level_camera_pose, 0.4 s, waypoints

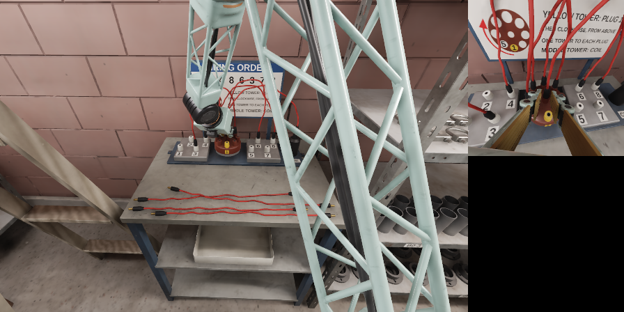R -38 474 813, 18 69 70, 96 2 -27, 26. Base. Head -12 37. Camera 612, 0 60 80, 100 0 0
R491618453518569570596502473026 B500500500 E500500

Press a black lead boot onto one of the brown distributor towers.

R485612437517576563592511462026
